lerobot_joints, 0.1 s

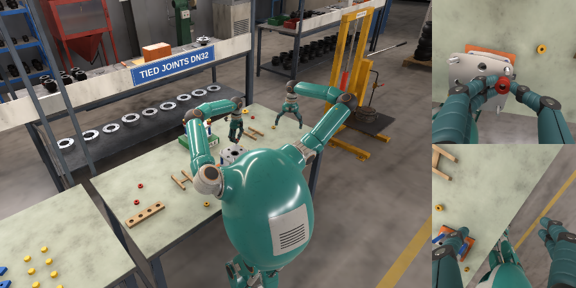R joints 29 124 -3 111 123 -86 155, 367 -413 221, 0 0 -100, -66 -75 1, 121, tips 0 -70 145, 12 68 146, -12 68 147. L joints 133 22 -93 74 -61 80 8, 454 -117 162, -1 -1 -100, 40 -92 1, 16, tips 0 16 143, 12 -17 145, -12 -16 145. Torso joints 440. Base. Camera -786 547 1111, 76 -32 -57, -42 -90 -5
{"right_j1.pos": 29.4, "right_j2.pos": 123.7, "right_j3.pos": -3.0, "right_j4.pos": 110.7, "right_j5.pos": 123.2, "right_j6.pos": -86.5, "right_j7.pos": 155.3, "right_grip.pos": 96, "right_thumb_x.pos": 0.0, "right_thumb_y.pos": -69.8, "right_thumb_z.pos": 145.1, "right_index_x.pos": 11.5, "right_index_y.pos": 68.5, "right_index_z.pos": 146.4, "right_middle_x.pos": -11.5, "right_middle_y.pos": 67.9, "right_middle_z.pos": 146.5, "left_j1.pos": 132.7, "left_j2.pos": 21.8, "left_j3.pos": -93.1, "left_j4.pos": 73.7, "left_j5.pos": -60.7, "left_j6.pos": 79.7, "left_j7.pos": 8.2, "left_grip.pos": 12, "left_thumb_x.pos": 0.0, "left_thumb_y.pos": 16.0, "left_thumb_z.pos": 142.8, "left_index_x.pos": 11.5, "left_index_y.pos": -17.0, "left_index_z.pos": 145.0, "left_middle_x.pos": -11.5, "left_middle_y.pos": -16.3, "left_middle_z.pos": 144.8, "t1.pos": 440.4, "forward.pos": 0.0, "left.pos": 0.0, "turn_left.pos": 0.0}

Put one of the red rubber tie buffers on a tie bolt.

{"right_j1.pos": 29.3, "right_j2.pos": 123.6, "right_j3.pos": -2.9, "right_j4.pos": 110.6, "right_j5.pos": 123.3, "right_j6.pos": -86.5, "right_j7.pos": 155.3, "right_grip.pos": 95, "right_thumb_x.pos": 0.0, "right_thumb_y.pos": -69.4, "right_thumb_z.pos": 145.2, "right_index_x.pos": 11.5, "right_index_y.pos": 67.7, "right_index_z.pos": 146.6, "right_middle_x.pos": -11.5, "right_middle_y.pos": 67.6, "right_middle_z.pos": 146.6, "left_j1.pos": 132.8, "left_j2.pos": 20.3, "left_j3.pos": -92.8, "left_j4.pos": 72.6, "left_j5.pos": -60.8, "left_j6.pos": 79.5, "left_j7.pos": 8.1, "left_grip.pos": 1, "left_thumb_x.pos": 0.0, "left_thumb_y.pos": -10.0, "left_thumb_z.pos": 128.8, "left_index_x.pos": 11.5, "left_index_y.pos": 6.0, "left_index_z.pos": 135.0, "left_middle_x.pos": -11.5, "left_middle_y.pos": 5.7, "left_middle_z.pos": 134.8, "t1.pos": 440.4, "forward.pos": -0.1, "left.pos": -0.1, "turn_left.pos": 0.0}
